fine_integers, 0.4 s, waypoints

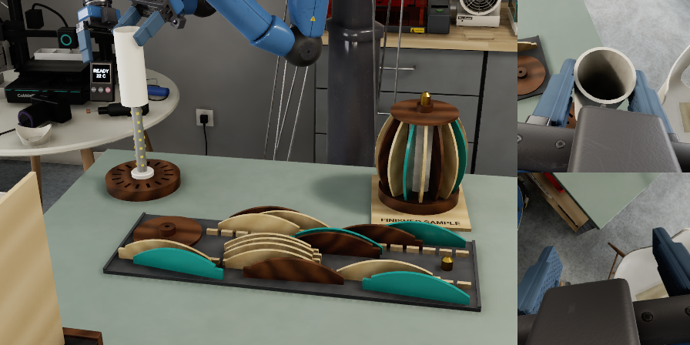R 549 23 1071, 3 53 -85, 85 43 31, 94. L 529 299 1196, 74 46 -50, 53 -85 0, 55. Base. Camera 755 1780 1593, -28 -85 -43, -94 33 -2
54923,2300,107085,-13719,-24471,-7314,9400,52887,29886,119624,-24066,-6904,-13935,5473,0,0,0

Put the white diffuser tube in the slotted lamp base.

54877,2328,107112,-13720,-24477,-7316,9400,52743,29879,109236,-24069,-6892,-13948,5081,-16,-2,0
